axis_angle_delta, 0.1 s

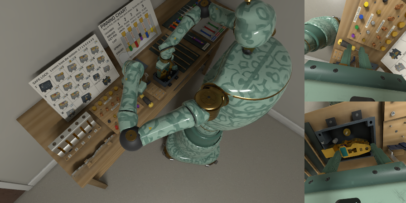R 400 17 918, 0 -1 -100, 1 100 -1, 79. L 380 304 1048, 0 0 -100, 99 16 0, 20. Base. Camera 28 653 1950, 25 -37 -89, -78 -63 4

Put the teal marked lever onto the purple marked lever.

right position: 0.0 0.0 -0.7; rotation: -0.42 -0.76 -0.50 0.1; gripper: 7.0
left position: 0.0 0.0 0.0
